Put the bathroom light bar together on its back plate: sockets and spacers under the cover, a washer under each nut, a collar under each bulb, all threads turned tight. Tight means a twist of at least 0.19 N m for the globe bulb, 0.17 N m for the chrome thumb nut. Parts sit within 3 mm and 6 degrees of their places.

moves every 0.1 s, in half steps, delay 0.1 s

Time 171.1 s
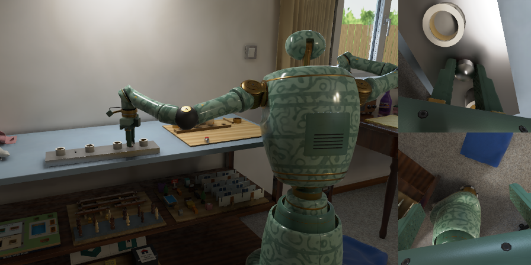C517 R696596721500600500598500480110e744555668 L427626608500600499529501596024e490586576

L499500498500612500500e498524515
L499500498500570500500
L499500498500526500500
hold
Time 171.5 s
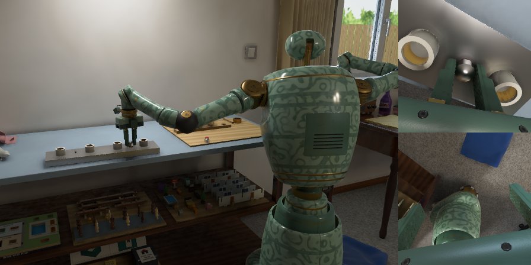C517 R696596721500600500598500480110e744555668 L427626608500600499580501559024e490591579

hold
L499500498500498500510
L499500498500488500509
L499500498500448500500
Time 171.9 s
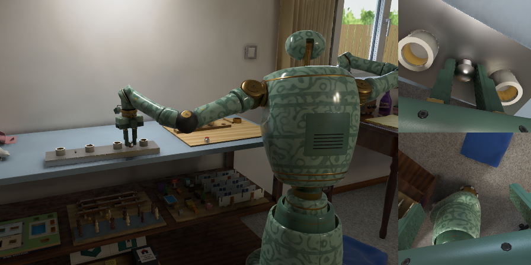C517 R696596721500600500598500480110e744555668 L427626608500600499581501559026e490591579

L500500500500406500500e499480490
L502498499500386500500
L500498500500380500500e501478489
L500500500500380500500
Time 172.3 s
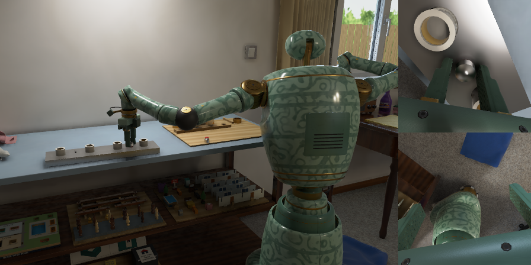C517 R696596721500600500598500480110e744554668 L427627607500600498524502597033e490587577

L500500500500380500500e503478489
L502498499500380500500
L500498500500380500500e498478494
L500498500500380500500
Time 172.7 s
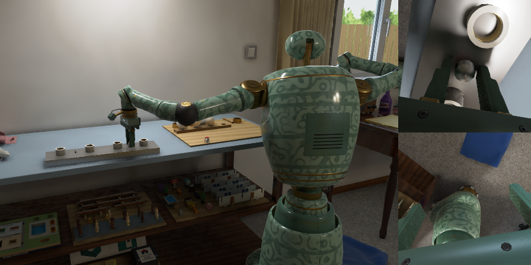C517 R696596721500600500598500480110e744555668 L427627608500600498439501580033e490582574

L500500500500380500500e500474494
L500500500500382500500
L500498500500380500500e501476496
L502498499500382500500
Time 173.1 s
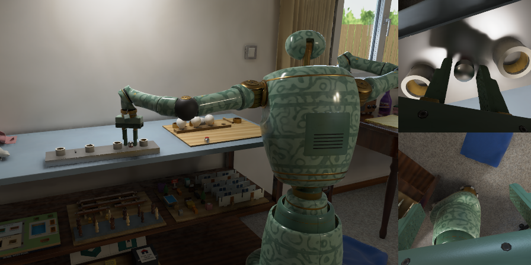C517 R696596721500600500598500480110e744554668 L427627608500600499400500502033e490576573

L500500500500382500500e501480497
L500500500500380500500
L500498500502380499500e501476497
L500498500500380500500
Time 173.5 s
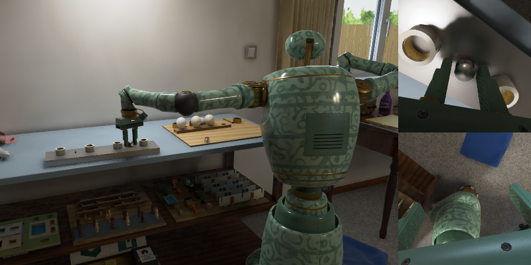C517 R696596721500600500598500480110e744555668 L427627608500600498435499424033e490571573

L501500497500380500500e500476500
L500500500500380500500
L500498500500380500500e501476502
L500498500500382500500
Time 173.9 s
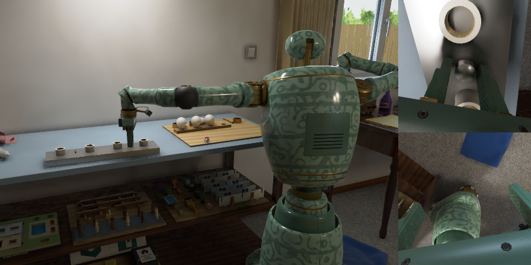C517 R696596721500600500598500480110e744555668 L427627608500600499519499402033e490565573

L500500500500382500500
L500500500500380500500e502472506
L500498500501388502467
L501498497501430502500
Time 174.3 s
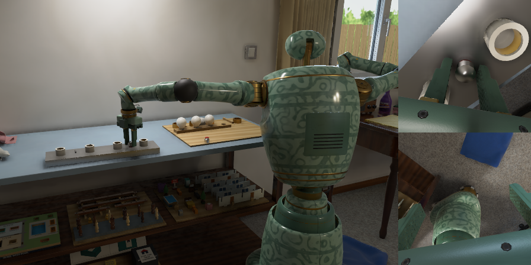C517 R696596721500600500598500480110e744554668 L427627608500600499588499452033e490559574

L501498497502484499500
L502498499502548499500e500518494
L502498499500596500500
L500498500500616500500
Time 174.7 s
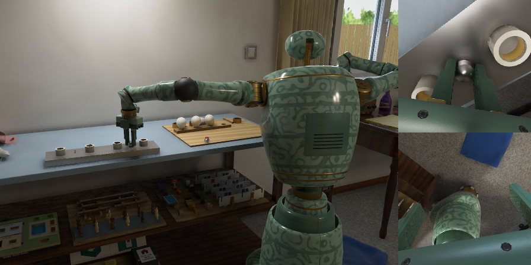C517 R696596721500600500598500480110e744554668 L427627608500600499586500448023e490558574

L499498498500620500500e500532494
L499498498500620500500
L499498498500620500500
L500498500500618500500e503528497
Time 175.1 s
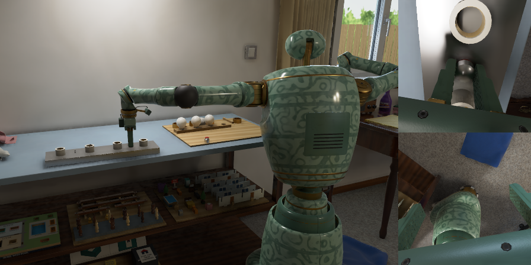C517 R696596721500600500598500480110e744554668 L427627608500600499524499403023e490564573

L500500500500618500500
L500500500500620500500e500530500
L500500500502620499500
L500500500502620499500
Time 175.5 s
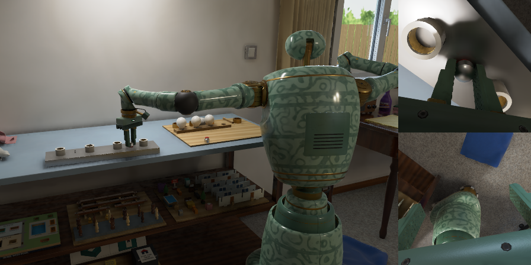C517 R696596721500600500598500480110e744554668 L427627608500600498441499420023e490570573

L500500500502620499500e503528501
L500500500502620499500
L502500499502620499500e499528504
L502500499500618500500
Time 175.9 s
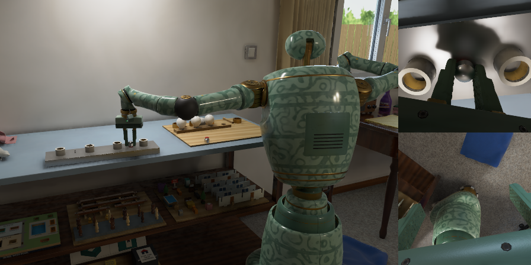C517 R696596721500600500598500480110e744554668 L427627608500600498400500507023e490576573

L502500499500618500500e501526504
L502500499502620499500
L502500499502620499500e500528508
L502500499500620500500
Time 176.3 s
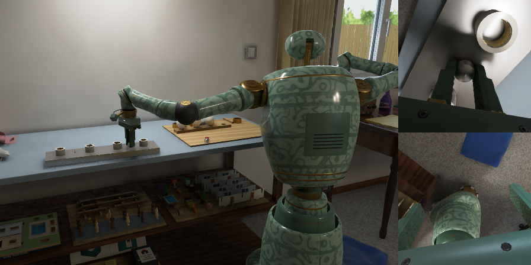C517 R696596721500600500598500480110e744554668 L427627608500600499442501582023e490581574

L502500499500620500500e502526508
L502500499500618500500
L502500499500620500500e502528512
L502500499500618500500
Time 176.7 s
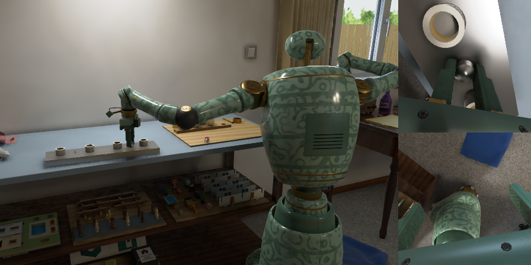C517 R696596721500600500598500480110e744555668 L427627608500600498517502599023e490586576

L501500497500610500500e500524513
L501500497500570500500
L502500499500526500500
hold
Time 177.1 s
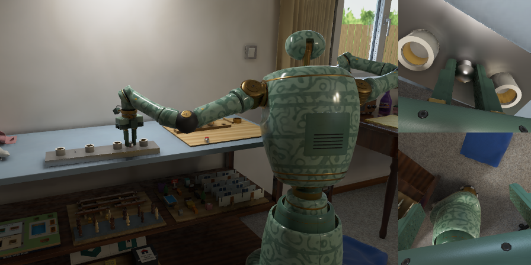C517 R696596721500600500598500480110e744555668 L427627608500600498579501561023e491591579

hold
L501500497500498500510
L501500497500488500500
L501500497500448500500
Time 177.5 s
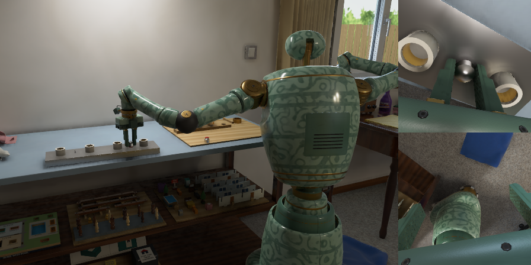C517 R696596721500600500598500480110e744555668 L427627608500600498579501561034e491591579

L500498500500404500500e498482492
L500498500500384500500
L500500500500380500500e501478489
L500500500500380500500
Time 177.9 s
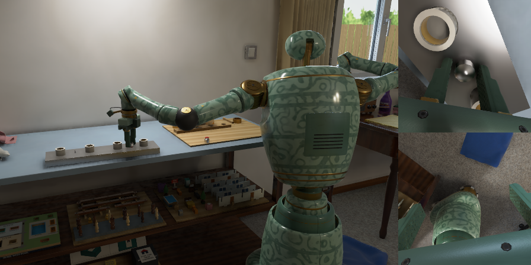C517 R696596721500600500598500480110e744555668 L427627608500600498523502597033e490587577

L500498500500380500500e501474489
L500498500500380500500
L500498500500380500500e500480494
L500498500500382500500
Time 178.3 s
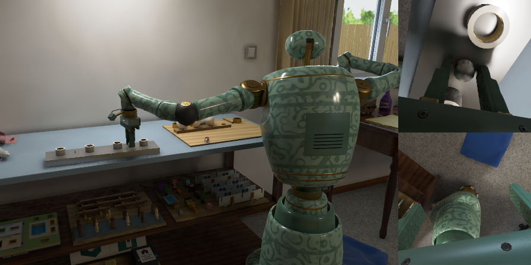C517 R696596721500600500598500480110e744554668 L427627608500600498447501585033e490582574

L502500499500382500500e500478494
L502500499500382500500
L500500500500380500500e501476496
L500498500500380500500
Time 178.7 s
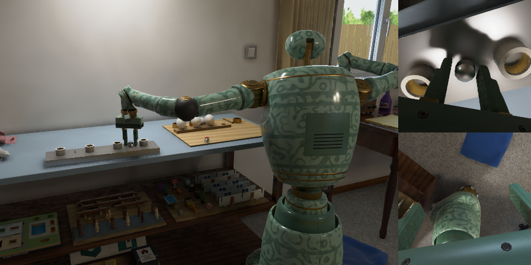C517 R696596721500600500598500480110e744554668 L427627608500600499400500502033e490577573

L500498500500380500500e499476498
L500498500500382500500
L500500500500380500500e498476501
L499500498500380500500
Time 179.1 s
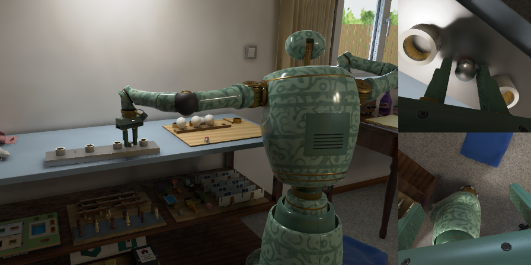C517 R696596721500600500598500480110e744555668 L427627608500600498436499423033e490571573

L499500498502382499500e500476500
L500498500500380500500
L500498500500380500500e501476502
L502498499500382500500
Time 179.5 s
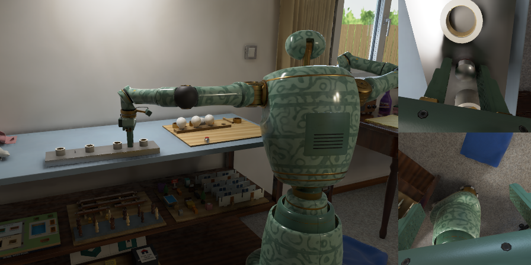C517 R696596721500600500598500480110e744554668 L427627608500600499509499400033e490565573

L502500499500380500500e499476504
L500500500500380500500
L500498500501390502467
L499498498500430500500e503488501
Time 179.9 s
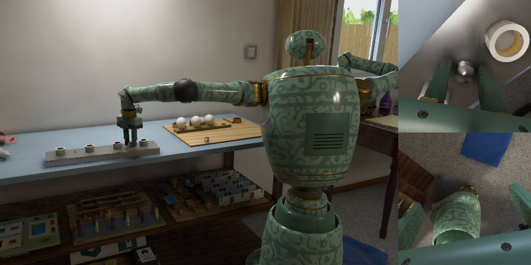C517 R696596721500600500598500480110e744554668 L427627608500600499588499453033e490560574

L500498500500484500500
L500498500500548500500
L500498500500596500500
L499498498500616500500e503530491
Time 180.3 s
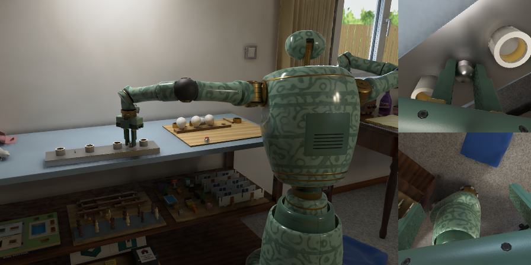C517 R696596721500600500598500480110e744554668 L427627608500600499586499449023e490559574

L499498498500620500500
L500498500502622499500
L500498500502622499500e503530495
L500500500500622500500
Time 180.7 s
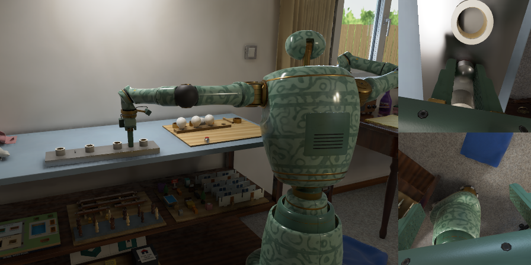C517 R696596721500600500598500480110e744554668 L427627608500600499515499401023e490564573

L500500500500620500500
L500500500502620499500e500528500
L500500500502620499500
L500500500502618499500e499528503
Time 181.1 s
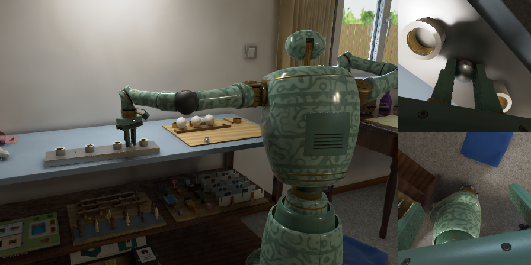C517 R696596721500600500598500480110e744554668 L427627607500600498433499426023e490570573

L501500502502620499500
L501500502502620499500e501532504
L501500502500620500500
L501500502500618500500
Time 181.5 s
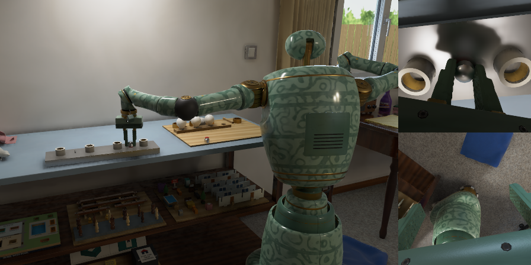C517 R696596721500600500598500480110e744554668 L427627607500600498400500506023e490576573

L503500501502618499500e501526504
L503500501502620499500
L503500501500620500500e502530508
L503500501500620500500
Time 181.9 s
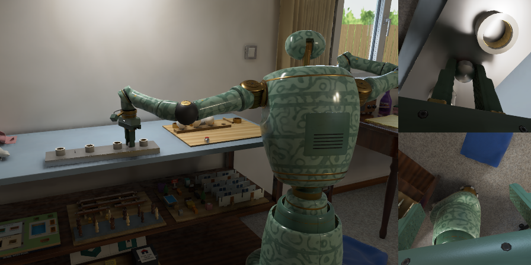C517 R696596721500600500598500480110e744554668 L427627608500600499441501581023e490581574

L502500499500620500500e500524508
L502500499500620500500
L502500499500620500500e500528513
L502500499500620500500
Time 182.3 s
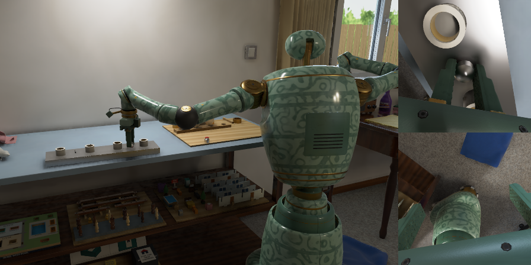C517 R696596721500600500598500480110e744554668 L427627608500600499526501596023e491586576

L502500499500610500500e500524513
L501500497500570500500
L501500497500526500500
hold
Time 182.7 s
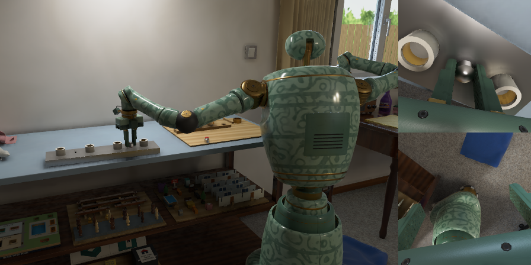C517 R696596721500600500598500480110e744555668 L427627608500600499578501563023e491591578

hold
L501500497500498500510
L501500497500490500500
L501500497500452500500
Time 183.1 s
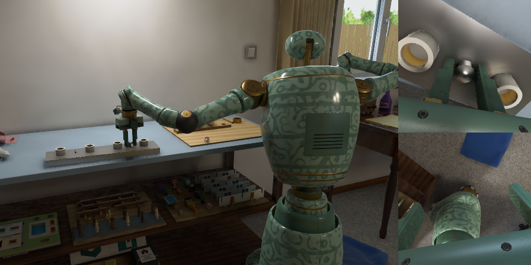C517 R696596721500600500598500480110e744555668 L427627608500600499579501562033e491591578

L500498500500410500500e500484492
L500498500500392500500
L500500500500388500500e498480492
L500500500500388500500
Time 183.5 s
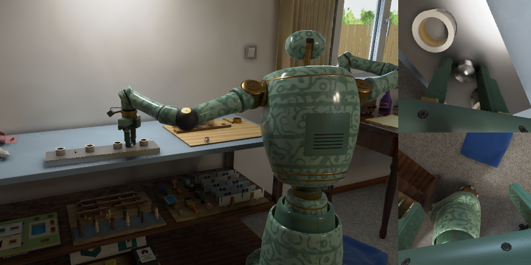C517 R696596721500600500598500480110e744554668 L427627608500600498526502597033e491588576

L500498500500388500500e498476492
L500498500500390500500
L500500500500390500500e500480492
L501500497500388500500
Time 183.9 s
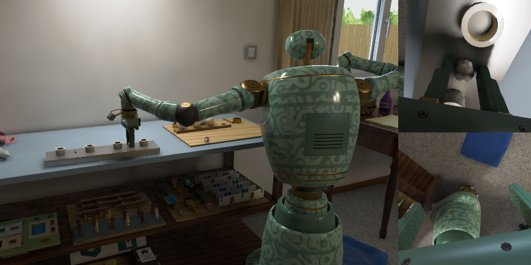C517 R696596721500600500598500480110e744554668 L427627608500600498446501584033e490583575

L500498500500388500500e502480493
L500498500500388500500
L500500500500388500500e501478496
L500500500500388500500
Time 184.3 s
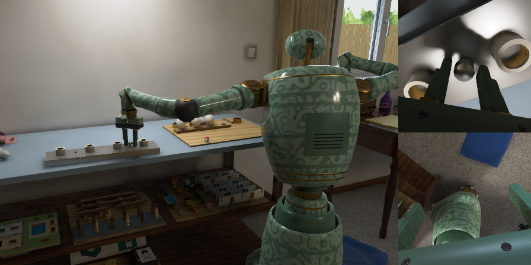C517 R696596721500600500598500480110e744554668 L427627608500600498401500516033e490578573

L500498500500390500500e503476495
L501498497500390500500
L501498497502390499500e499482498
L500498500502390499500
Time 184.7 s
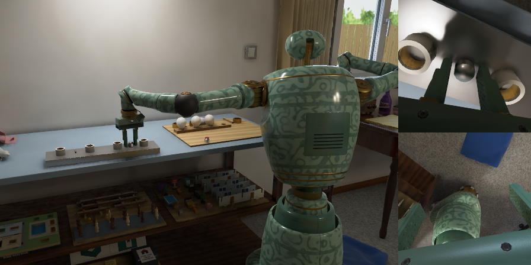C517 R696596721500600500598500480110e744554668 L427627607500600498421499438033e490572573

L500500500500390500500
L500500500500388500500e500478500
L500500500500388500500
L500500500500388500500
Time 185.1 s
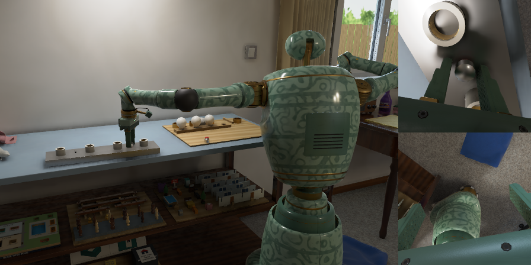C517 R696596721500600500598500480110e744555668 L427627608500600499492499400033e490567573

L500498500500388500500e497476505
L500498500500388500500
L502498499502388499500
L501500497500390500500e501478504
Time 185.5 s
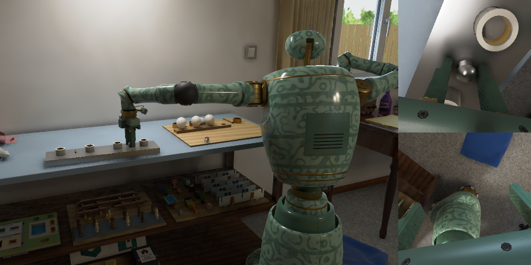C517 R696596721500600500598500480110e744554668 L427627608500600499568499427033e490562574

L500498500500398500467
L500498500500438500500
L500498500500486500500
L500498500500546500500
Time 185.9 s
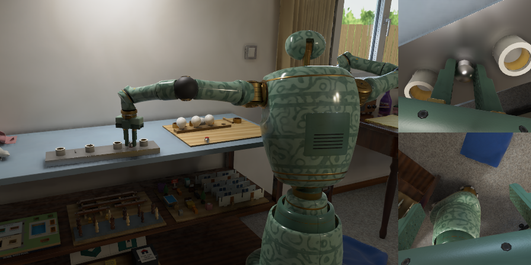C517 R696596721500600500598500480110e744555668 L427627608500600499597500477024e490557575

L500498500500594500500e501526491
L500498500500616500500
L500498500502622499500
L500498500502620499500e504532492
